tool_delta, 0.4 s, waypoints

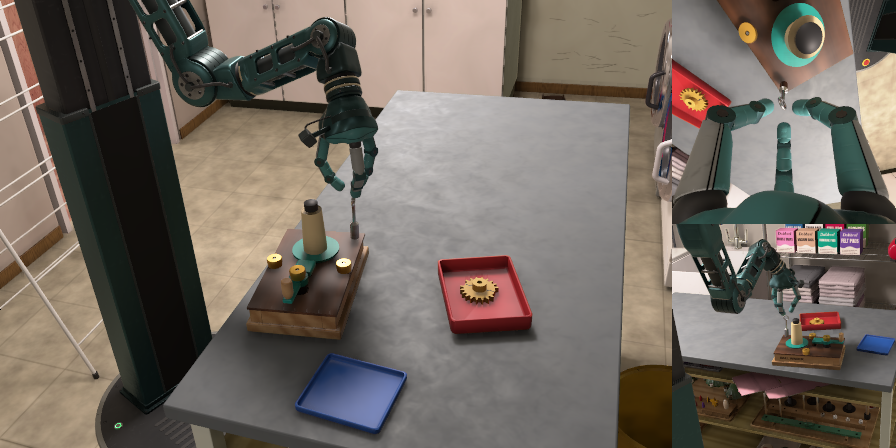R -16 586 1086, 0 100 0, -26 0 96, 27, tips 0 -23 152, 18 10 152, -19 11 152. Base. Camera 747, -4 52 85, 100 7 0

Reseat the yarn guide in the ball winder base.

R500499584500500500504t500499501i503502501m498501501 B500500500
